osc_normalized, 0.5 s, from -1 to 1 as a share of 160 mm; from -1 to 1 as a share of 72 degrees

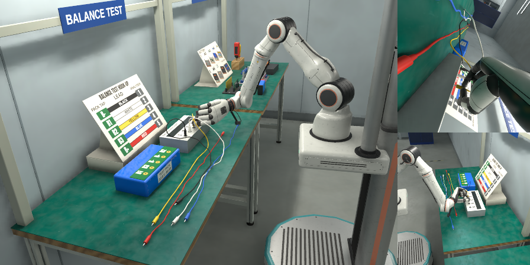R 701 -79 106, 97 9 -22, -8 99 8, 0, tips 24 53 155, 26 78 157, 9 64 89, -14 61 79, -31 59 72. Base. Camera 229 1411 756, 26 -87 -42, -96 -26 -5

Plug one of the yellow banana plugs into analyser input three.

[0.001, -0.005, -0.021, 0.000, 0.000, 0.000, 1.00, 0.010, 0.045, -0.025, 0.011, -0.044, -0.031, 0.000, 0.000, 0.000, 0.000, 0.000, 0.000, 0.000, 0.000, 0.000, 0.000, 0.000, 0.000]
